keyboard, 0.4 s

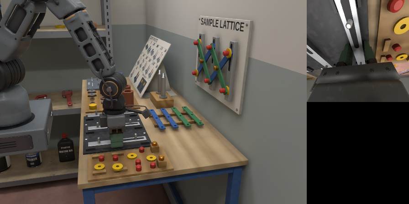R -122 417 770, -1 100 0, 23 1 -97, 33. Base. Camera 440, 0 34 94, 100 0 0

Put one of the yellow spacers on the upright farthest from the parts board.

> d15 r44 s20 z4
